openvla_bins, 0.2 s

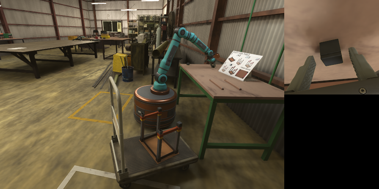R 1033 -425 2129, 52 69 51, -34 -38 86, 60. Base. Camera 1214, 1 -91 -40

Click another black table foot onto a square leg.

131 134 132 128 128 128 140 128 128 128
